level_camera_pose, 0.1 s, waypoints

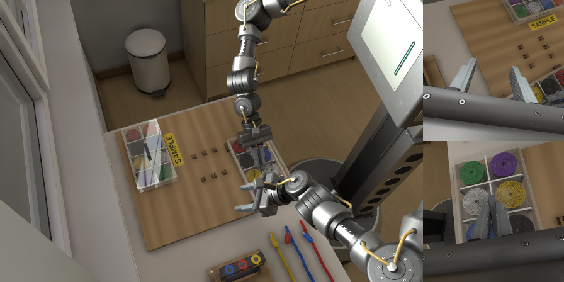R 167 1065 616, 23 75 -62, -94 0 -35, 11. L 89 955 430, -68 71 19, 27 0 96, 56. Base. Camera 1852, 0 83 55, 100 0 0
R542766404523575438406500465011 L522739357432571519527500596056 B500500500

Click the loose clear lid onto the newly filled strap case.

R541767404522575438406499465028
